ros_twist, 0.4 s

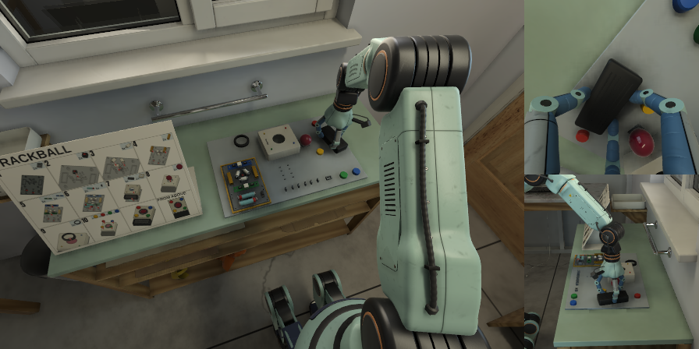R 532 -227 33, -1 0 -100, -22 98 0, 57, tips 0 -41 146, 28 20 145, -28 20 145. Base. Head -17 57. Camera 46 189 698, 52 -16 -84, -30 -95 0

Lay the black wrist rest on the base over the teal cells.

twist: {linear: {x: 0.000, y: 0.000, z: 0.020}, angular: {x: 0.00, y: 0.00, z: 0.00}}
gripper: {position: 0.043}
thumb: {thumb_x: 0.000, thumb_y: -0.015, thumb_z: 0.005}
index: {index_x: 0.022, index_y: 0.003, index_z: 0.006}
middle: {middle_x: -0.021, middle_y: 0.003, middle_z: 0.006}
cmd_vel: {linear: {x: 0.000, y: 0.000}, angular: {z: 0.000}}
head: {pan: 0.00, tilt: 0.00}
